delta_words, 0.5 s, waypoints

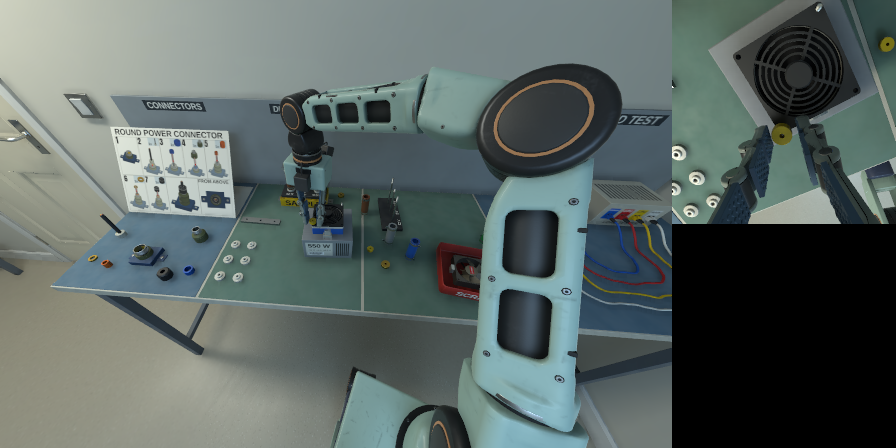R -64 438 446, -1 100 -1, 96 1 -27, 28. Camera 589, 0 72 69, 100 0 0

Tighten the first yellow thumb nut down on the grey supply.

R right 0 ccw 13 close 17
